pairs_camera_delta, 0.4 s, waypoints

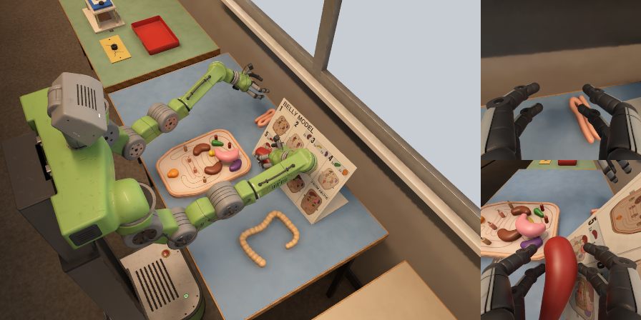R 107 -22 1513, -44 -10 89, 82 -46 35, 71, tips 18 -44 147, 18 43 147, -18 33 148, -18 -32 148. L 95 -333 1736, 77 15 62, 31 75 -58, 66, tips 18 41 147, 18 -41 147, -18 -38 147, -18 37 147. Base. Camera 1316, 0 -61 -79

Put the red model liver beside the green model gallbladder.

R: position x=+1 y=+1 z=-2 rotation rx=+0.1 ry=+0.0 rz=+0.0 thumb thumb_x=+0 thumb_y=+0 thumb_z=+0 index index_x=+0 index_y=+0 index_z=+0 middle middle_x=+0 middle_y=-14 middle_z=-3 ring ring_x=+0 ring_y=+14 ring_z=-3 | L: position x=+0 y=+1 z=-2 rotation rx=+0.2 ry=-0.1 rz=+0.0 grip=-1 index index_x=+0 index_y=+0 index_z=+0 middle middle_x=+0 middle_y=+0 middle_z=+0 ring ring_x=+0 ring_y=+0 ring_z=+0 | base forward=+0 left=-1 turn_left=-0.1
